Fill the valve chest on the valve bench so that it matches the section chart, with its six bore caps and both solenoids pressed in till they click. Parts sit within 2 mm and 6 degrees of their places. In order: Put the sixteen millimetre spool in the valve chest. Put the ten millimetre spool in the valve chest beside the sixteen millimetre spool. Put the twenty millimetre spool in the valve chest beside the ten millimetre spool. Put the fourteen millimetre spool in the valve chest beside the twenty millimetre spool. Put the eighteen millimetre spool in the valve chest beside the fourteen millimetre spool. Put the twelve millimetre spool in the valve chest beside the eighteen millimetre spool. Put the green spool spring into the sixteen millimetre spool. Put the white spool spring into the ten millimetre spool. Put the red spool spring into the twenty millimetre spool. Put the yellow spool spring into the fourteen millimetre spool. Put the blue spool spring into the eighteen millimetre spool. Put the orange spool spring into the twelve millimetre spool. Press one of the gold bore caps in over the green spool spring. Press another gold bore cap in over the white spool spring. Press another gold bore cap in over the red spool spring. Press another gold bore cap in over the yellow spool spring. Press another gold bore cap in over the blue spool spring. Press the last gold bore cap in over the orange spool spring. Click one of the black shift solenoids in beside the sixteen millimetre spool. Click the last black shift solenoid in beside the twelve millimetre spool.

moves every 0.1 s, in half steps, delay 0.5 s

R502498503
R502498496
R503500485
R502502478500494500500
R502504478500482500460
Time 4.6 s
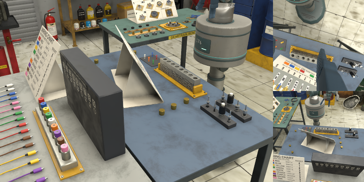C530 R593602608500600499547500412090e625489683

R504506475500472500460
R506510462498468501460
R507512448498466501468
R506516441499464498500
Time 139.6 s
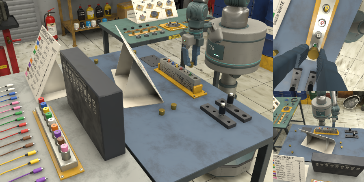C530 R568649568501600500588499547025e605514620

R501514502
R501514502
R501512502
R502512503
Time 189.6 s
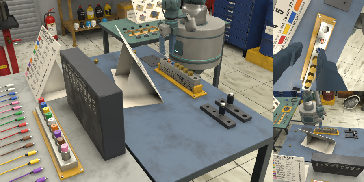C530 R541646605502600499588499548040e564501649

R414464567
R415464565
R417464564
R425466559
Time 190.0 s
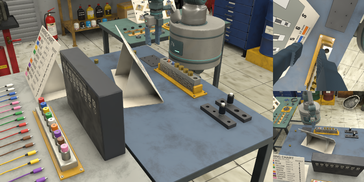C530 R523638618502600499588499548040e559497661

R436474550
R454488536
R466502526
R464522530
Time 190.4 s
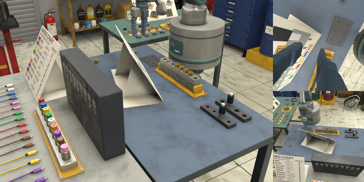C530 R505631632502600499588499548040e556496669

R451542539
R438558549
R433564552499500503500
R431568548
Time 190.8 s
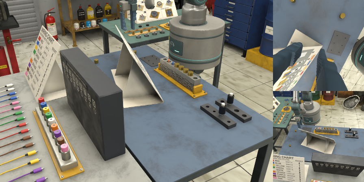C530 R491626642502600499588499548040e552496674

R427568542
R422570528
R419572516
R418572501
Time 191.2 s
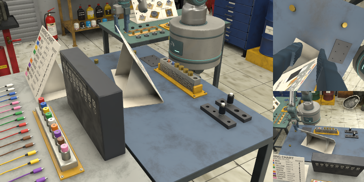C530 R481634650502600500588499548040e541501674

R416568490
R420566481
R428562479
R452548484
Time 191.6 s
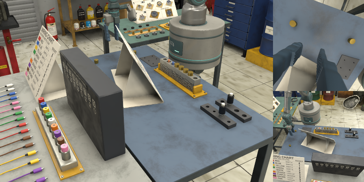C530 R465649658501600499588499548040e524512675

R476532491
R493514495
hold
hold
